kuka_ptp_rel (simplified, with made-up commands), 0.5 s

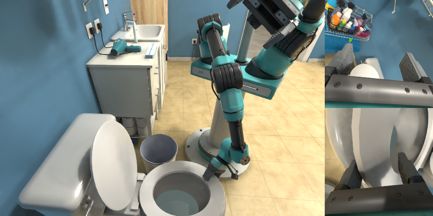R joints -33 108 70 66 -48 68, 509 144 21, 64 -15 -75, 71 -28 65, 71. L joints -18 16 114 34 -33 172, 653 189 799, 98 -7 -18, 6 -80 60, 94. Camera 1039 284 868, -60 -52 -61, -64 77 -2

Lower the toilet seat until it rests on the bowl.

R: PTP_REL {A1 -1.18, A2 2.00, A3 -1.10, A4 0.44, A5 -0.38, A6 1.08}
R: GRIP(70.7)
